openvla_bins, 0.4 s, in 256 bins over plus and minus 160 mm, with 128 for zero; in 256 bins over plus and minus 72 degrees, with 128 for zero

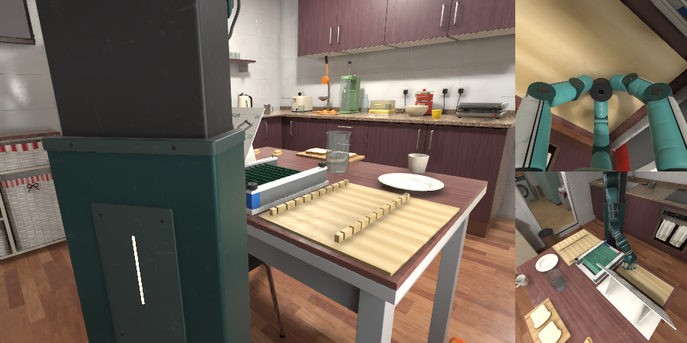R -196 17 1089, -1 95 32, 75 22 -62, 24, tips 0 -21 153, 18 10 153, -18 10 153. Base. Camera 322, -2 -96 -26

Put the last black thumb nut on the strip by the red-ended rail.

128 128 128 128 128 128 12 128 138 123 117 121 121 138 122 122 128 128 128
